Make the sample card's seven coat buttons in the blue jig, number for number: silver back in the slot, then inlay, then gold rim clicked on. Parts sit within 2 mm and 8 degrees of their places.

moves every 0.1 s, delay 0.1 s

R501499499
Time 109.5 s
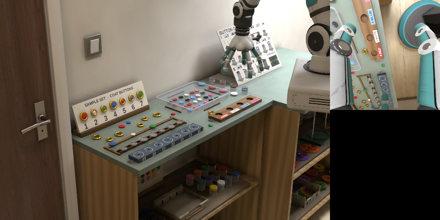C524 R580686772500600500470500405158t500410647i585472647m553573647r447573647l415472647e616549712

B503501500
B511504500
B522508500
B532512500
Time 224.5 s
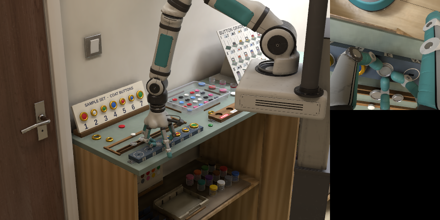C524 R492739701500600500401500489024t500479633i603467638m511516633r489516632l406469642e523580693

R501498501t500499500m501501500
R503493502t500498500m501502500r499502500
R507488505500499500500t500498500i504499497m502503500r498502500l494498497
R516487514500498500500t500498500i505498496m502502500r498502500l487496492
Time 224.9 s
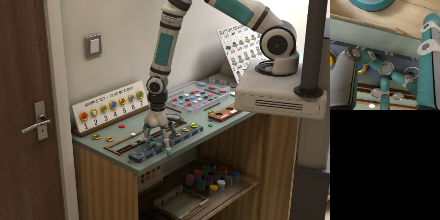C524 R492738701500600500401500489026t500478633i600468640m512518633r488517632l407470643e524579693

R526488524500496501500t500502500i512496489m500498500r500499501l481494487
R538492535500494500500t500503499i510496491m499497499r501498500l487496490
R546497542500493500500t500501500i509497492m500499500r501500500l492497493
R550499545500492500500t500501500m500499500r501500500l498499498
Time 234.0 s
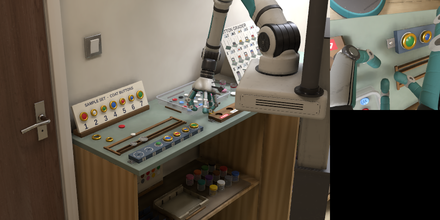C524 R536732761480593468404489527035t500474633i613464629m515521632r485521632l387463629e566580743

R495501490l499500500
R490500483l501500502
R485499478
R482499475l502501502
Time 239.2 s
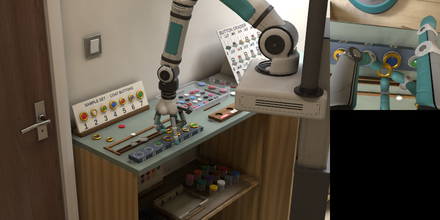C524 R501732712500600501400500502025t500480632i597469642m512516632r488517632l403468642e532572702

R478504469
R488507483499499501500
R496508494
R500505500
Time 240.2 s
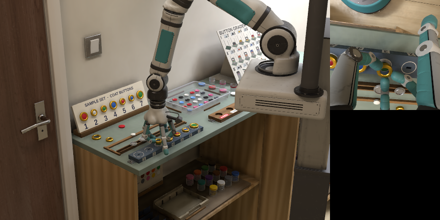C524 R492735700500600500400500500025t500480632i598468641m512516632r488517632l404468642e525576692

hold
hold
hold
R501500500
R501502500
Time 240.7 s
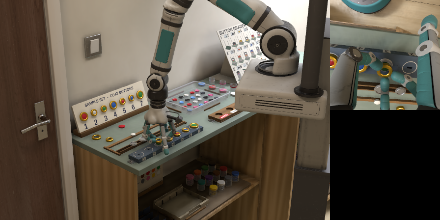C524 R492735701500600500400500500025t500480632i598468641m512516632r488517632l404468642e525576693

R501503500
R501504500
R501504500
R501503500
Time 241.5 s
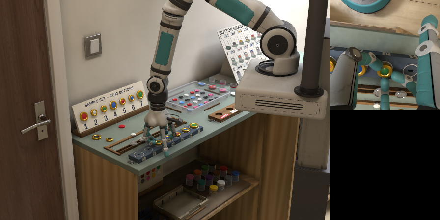C524 R492738700500600500400500500025t500480632i598468641m512516632r488517632l404469642e524578693

R501504500t500505498i503499498l503501501
Ri502499498l503501502
Rr503496498l504501502
Rl504501502
R501503501i503499498l502501501
Rt500506497m496495497r504494497
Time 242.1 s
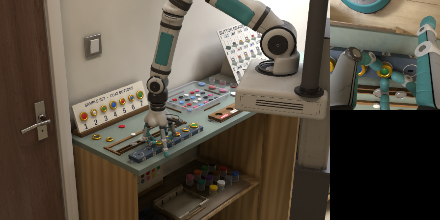C524 R492738700500600500400500500025t500480631i596469643m512516632r487517632l409470645e524579693

R501506501t500511493i506498496m493492494r507491493l498500499
R501508501t500515490i504499497m491489491r509488490l499500499
R501510500m491488491r509488491l501500500
R501512500
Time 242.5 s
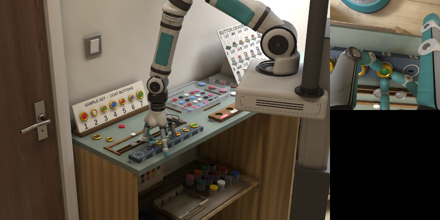C524 R492738701500600500400500500025t500480631i600468640m512516631r488517631l408470644e524579693

R501512501i497501502
R501513500i495501503l501501501
hold
hold
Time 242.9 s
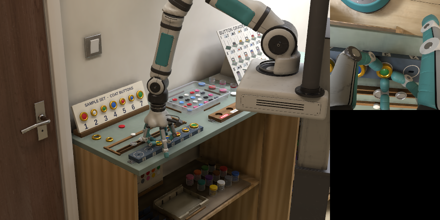C524 R492739701499600500400499500025t500479630i596468642m512516631r488516631l410471645e523579693

Ri498501501l501500500
hold
Ri498501501
Ri498501501
R501511501t500512493m493491494r507491494
R501505501t500504498i501500500m498497498r503497498
R502499500t500499500m499500500r500500501
R502498500m500501500r500501500
Rt500499500m501501500r499501500
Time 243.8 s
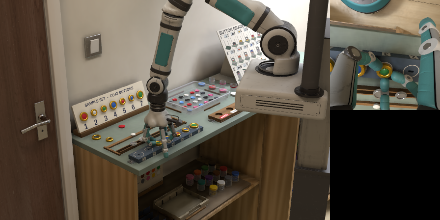C524 R492738700500600500400500500025t500479631i595469643m512516631r488516631l411471645e524579693

Rt500498500m501502500r499502500
R501498501i503499498m502503500r498502500l496499498
R500493501500498500500t500498501i510496493m502503501r498503501l486496492
R498489501500494500500i512496491l484495491
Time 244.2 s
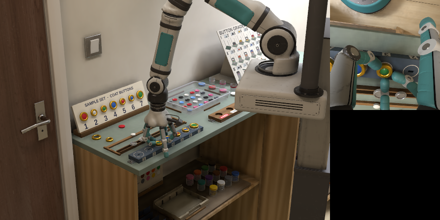C524 R492738700500600500400500500029t500477630i595469643m513518631r487518631l410471645e524579693

R493490502500484500500t500498501i512496491m501502501r499502501l485495490
R487493503500472500500t500499501i508497493l489496492
R481496505500459500500t500499501i506498494m501501501l493497494
R477499505500451500500i503499497l495498496
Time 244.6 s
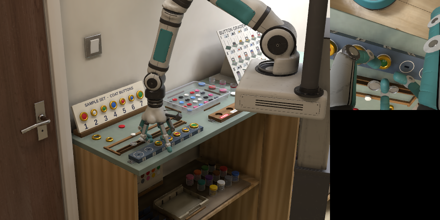C524 R489734701500600500403500476034t500475632i609464632m514520632r485520632l392465634e525577692

R475500506500448500500
R475499506500448500500
R476499505500447501500l499500499
R476499505500448501500i504499496
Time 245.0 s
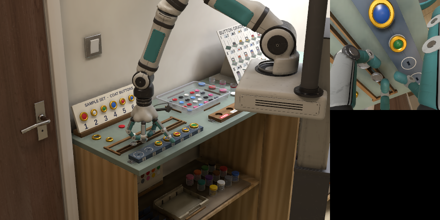C524 R478734703501600500445500416035t500474632i610464632m515520632r485520632l389464631e523580692

R479501505500456500500l498499498
R485504504500466500500
R492506502500479501500i503499497
R497508501500491501500l499500499
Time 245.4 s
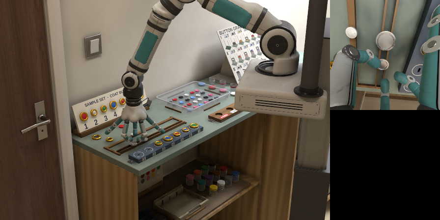C524 R469735705501600500502500400035t500474632i610464632m515520632r485520632l389464631e520585693

R500505501
Ri504499496
R501499501500500500500
R501499501l498499498
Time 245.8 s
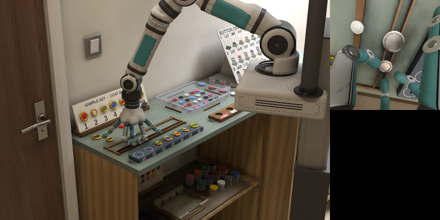C524 R468737705500600500516500401035t500474632i610464631m515520632r485520632l389464631e519587693

Ri503499497
R502503501
R501507501t500501500i502499498m499499500r500499500
R501509500i501500499r501499500l501500500
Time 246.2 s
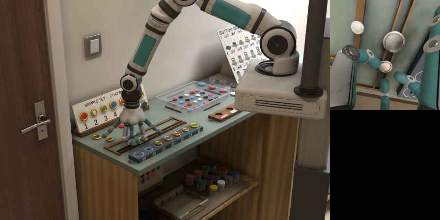C524 R468738705500600500516500401035t500474632i611464631m515520632r485520632l387463629e519588693

R501508500l500501500
Rt500504500m498497500r502497500
Rt500505500i502499498m497496500r503497500l498499498
R501500501r502497501
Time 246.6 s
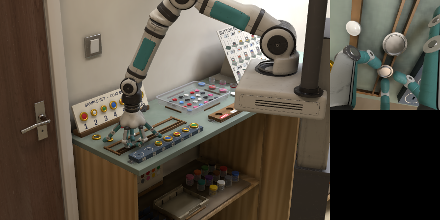C524 R468741705500600500516500401031t500476632i610465632m514519632r486519632l390465632e517590693

Rt500499500m497496500r502497501
Rm500500501r502497501
Rt500502499m499499499r500500499l498500498
Rt500505498i498501502m498498498r501499499l501501501
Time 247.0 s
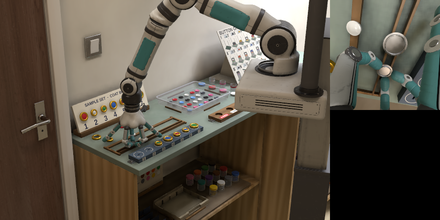C524 R467741705500600500516500401025t500478633i611464631m512516633r488516632l389464631e517590693

Ri496501504l503501503
Ri494502505r501499499l504501503
R502499500l504501503
R502495500500501500500i496501503
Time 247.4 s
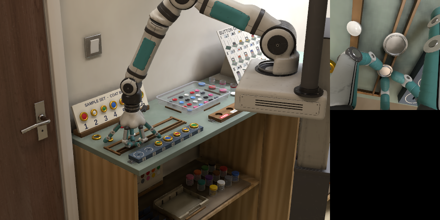C524 R467741705500600500516500401024t500479632i607465635m511516632r488516632l394465635e517590693

R503489499500504500500i495502504l505502503
R506479496500514501500i495502504m499497498r502498498l505502504
R510474492500525500500i495502504l506502504
R514479489500536500500i496501503m498497498l506502504
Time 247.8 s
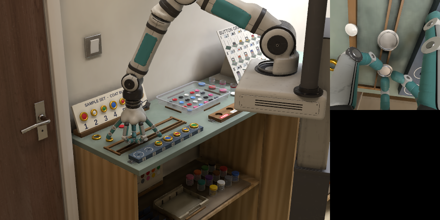C524 R469735704499600500502500400024t500479633i602467639m511516632r489516632l399467639e519586693

R516488487500544500500
R517495485500548500500t500504497i500499500l505502503
R517498485500549500500
R518500485499549500500
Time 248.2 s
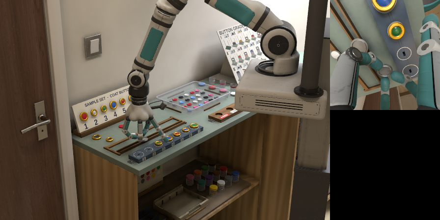C524 R476731698500600501440500420024t500479633i599467641m511516632r489516632l405469643e523578689

R518500485499548500500i500501500l503501501
R516505488500541500500
R512510491500531500500l503501501
R507512495499519500500i499500501l503501501
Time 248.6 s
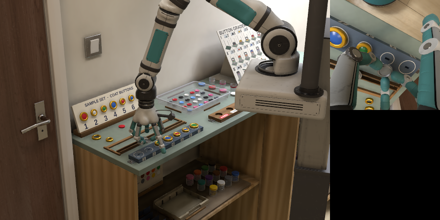C524 R482732692500600501404500472024t500479632i599468641m511516632r489516632l409471644e524576686

R504511498499508500500
R502506500500502500500
Ri500500499
hold
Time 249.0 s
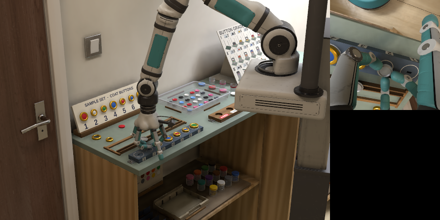C524 R483736691500600500401500484024t500479632i598468641m511516632r489516632l411471645e522579685

Ri499500500
Ri495502503
R500501501i493502504
R500503501
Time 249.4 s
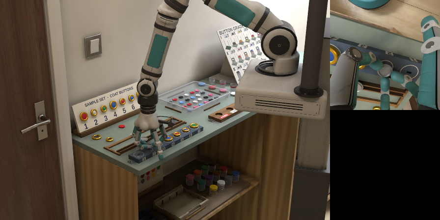C524 R483736691500600500401500484024t500479632i595469642m511516632r489516632l411471645e522579685

R500504500
R501504500
R501504501
R501504501
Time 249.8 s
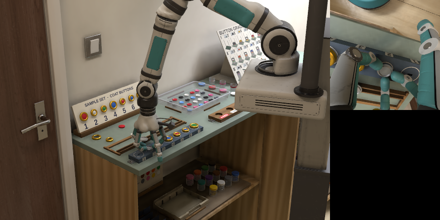C524 R483738691500600500401500483024t500479632i591470644m511516632r489516632l411471645e521581685

hold
hold
Ri499501500m498498499r501498499
Rt500501499i499500500m499499500r500499500
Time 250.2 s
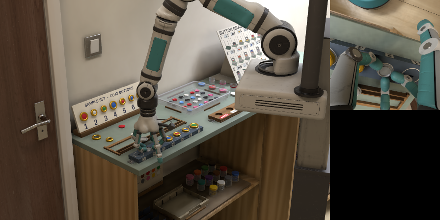C524 R483739691500600500401500483024t500479632i591470645m511516632r489516632l411471645e520582685

Rt500499500i501500500m501500500r500501500
R501498501m501501500r500501500
R500493503t500499500r499501500
R498488507500501500500t500497500i506498497m502503500r498502500l493498497
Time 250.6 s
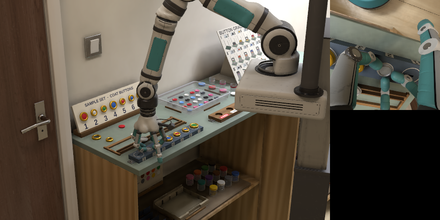C524 R483739691500600500401500483025t500479632i592470644m512517632r488517632l411471645e520582685

R493488519i511496493l487496493
R486490532500501500500t500500501i520494485m500499500r499501501l477492485
R480494547500502500500t500504499i514495489m498497499r501498500l484494488
R475498557500503500500t500501500i510497491m500499500r500500501l489496491
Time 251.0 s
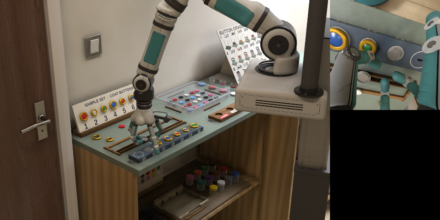C524 R478735701500600500401500485029t500477633i606466635m513518632r487518632l393465635e522580690

R475499557500503500500t500501500m500499500r501500500l497499497
R478499551r501500500l496499496
R485501536501501501500l498500498
R491504521501501501500r500499500l499500499
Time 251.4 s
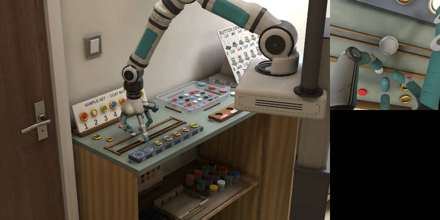C524 R468735724500600500401500488026t500479632i612464629m512517632r488518632l388463630e522587702

R496506509
R500507503
R501504500
hold
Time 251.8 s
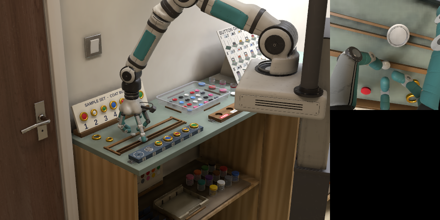C524 R466737728500600500401500489026t500479633i612464629m512516632r488517632l387464629e521591705

hold
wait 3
R501504500
R502508500t500502500m499499500r501499500
R502510500t500502499l501500501
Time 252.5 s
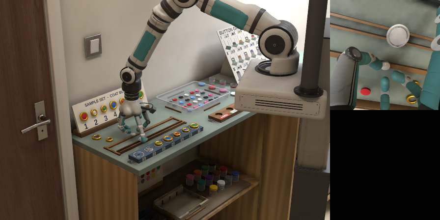C524 R466738727500600501401500489026t500479633i612464629m512516632r488517632l387464629e520592705

R501507500t500503499i498500502m498498499r501498499l505502505
R501504500t500502500i501500500m499498500r501498500l500499500
Rt500504501i501500500m497497501r503496501l499499499
Rt500504501m498497501l498499498
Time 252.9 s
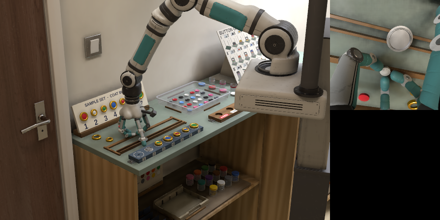C524 R466742727500600500401500489022t500481632i612464630m511515632r489516632l389464631e519594705

Rt500505500m497496500r503496500
Rt500501499m499499499r501499499
Rt500502497i498501502m498498497r502498497l501501501
Rt500503497i494502505m498497497r502497497l505502504
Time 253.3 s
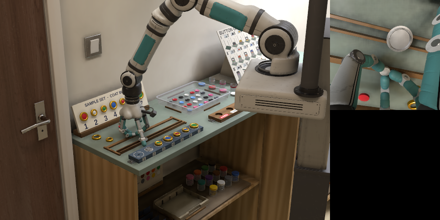C524 R466742727500600501401500489016t500484633i613463629m509513633r490513633l388463630e519594705

R501498500t500504498i493502506l507502506
R501494500i494502505l506502505
R501488499i494502505l506502505
R504480493500499500500i494502505l506502505
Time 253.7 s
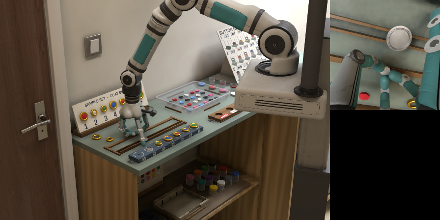C524 R466740727500600501401500489014t500485633i606466635m509512632r491512632l394466635e520594705

R509477483500498500500i494502504l506502504
R517483467499496500500t500502498i498500501m499498499r501498499l502501501
R523492453499494500500i501499499l499500499
R527497445500493500500i500500499l500500499
